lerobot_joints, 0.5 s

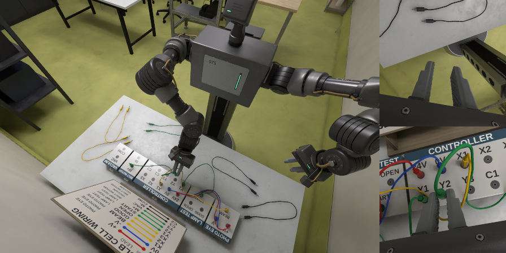R joints 110 -9 -130 99 -56 -20 -160, 581 -13 134, 57 -2 -82, -5 -100 -1, 13. L joints 146 53 -136 110 -80 45 105, 407 397 333, -19 -20 -96, -50 -82 27, 26. Torso joints 740. Base. Camera 787 137 946, -49 -22 -84, -45 89 3
{"right_j1.pos": 110.1, "right_j2.pos": -9.2, "right_j3.pos": -130.3, "right_j4.pos": 99.5, "right_j5.pos": -55.6, "right_j6.pos": -19.7, "right_j7.pos": -159.6, "right_grip.pos": 11, "left_j1.pos": 145.8, "left_j2.pos": 52.6, "left_j3.pos": -136.4, "left_j4.pos": 110.1, "left_j5.pos": -80.2, "left_j6.pos": 45.3, "left_j7.pos": 105.5, "left_grip.pos": 23, "t1.pos": 739.8, "forward.pos": 0.0, "left.pos": 0.0, "turn_left.pos": 0.0}

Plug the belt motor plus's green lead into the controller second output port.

{"right_j1.pos": 105.3, "right_j2.pos": -10.3, "right_j3.pos": -132.4, "right_j4.pos": 95.3, "right_j5.pos": -54.7, "right_j6.pos": -22.1, "right_j7.pos": -161.7, "right_grip.pos": 0, "left_j1.pos": 145.7, "left_j2.pos": 52.5, "left_j3.pos": -136.4, "left_j4.pos": 109.9, "left_j5.pos": -80.2, "left_j6.pos": 45.3, "left_j7.pos": 105.5, "left_grip.pos": 23, "t1.pos": 740.2, "forward.pos": 0.0, "left.pos": 0.0, "turn_left.pos": 0.0}
